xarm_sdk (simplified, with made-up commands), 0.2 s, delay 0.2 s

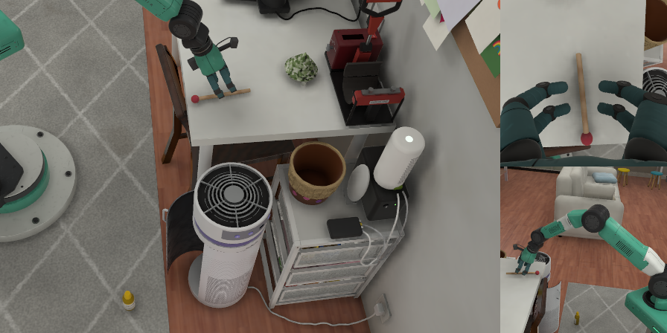R 486 -567 714, 30 -35 -89, -49 -85 17, 40, tips 18 -28 131, 18 28 130, -18 28 130, -18 -28 130. Camera -338 -1284 1982, 45 32 -83, 70 -70 11
arm.set_servo_cartesian([486.1, -566.5, 713.8, 169.0, -25.3, -25.4])
arm.set_gripper_position(269)
arm.move_thumb(18.4, -28.1, 130.5)
arm.move_index(18.4, 27.9, 130.5)
arm.move_middle(-18.4, 27.9, 130.5)
arm.move_ring(-18.4, -27.9, 130.5)

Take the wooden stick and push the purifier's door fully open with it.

arm.set_servo_cartesian([487.3, -567.9, 699.5, 173.7, -18.2, -26.1])
arm.set_gripper_position(174)
arm.move_thumb(18.4, -21.1, 130.5)
arm.move_index(18.4, 19.8, 130.5)
arm.move_middle(-18.4, 19.8, 130.5)
arm.move_ring(-18.4, -19.8, 130.5)
